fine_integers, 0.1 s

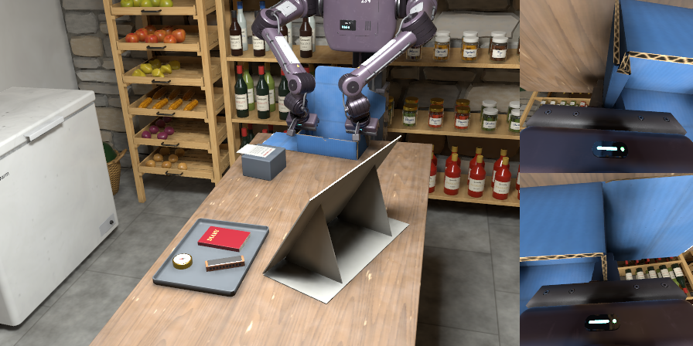R 394 -117 866, -56 2 -83, -3 -100 0, 2. L 401 107 870, -53 3 -85, -3 -100 -1, 10. Base. Camera 2255 528 1694, -81 -37 -45, -39 92 -6
39379,-11651,86580,-29971,397,9127,241,40078,10733,86979,-30032,479,8567,1010,0,0,0

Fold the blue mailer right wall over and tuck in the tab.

39294,-11665,86400,-29956,348,9174,0,40066,10723,85682,-30108,195,8632,714,-6,-11,-1
